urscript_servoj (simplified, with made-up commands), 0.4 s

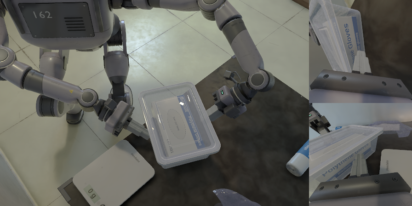R joints 81 -17 -101 55 11 -11 -102, 528 291 46, 47 85 -25, 88 -47 3, 0. L joints -62 117 35 54 162 -83 -33, 479 477 46, 16 -68 -72, 16 74 -66, 0. Torso joints 114. Camera 942 291 829, -56 3 -83, 4 100 1
right: servoj([1.4190, -0.2888, -1.7704, 0.9537, 0.1970, -0.1897, -1.7804])
right: rq_move(255)
left: servoj([-1.0754, 2.0472, 0.6108, 0.9378, 2.8356, -1.4539, -0.5778])
left: rq_move(255)
set_torso([0.114])

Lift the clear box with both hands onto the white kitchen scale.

right: servoj([1.4192, -0.3103, -1.7755, 0.9345, 0.2011, -0.1811, -1.7796])
left: servoj([-1.0704, 2.0496, 0.6136, 0.9609, 2.8383, -1.4416, -0.5685])
left: rq_move(241)
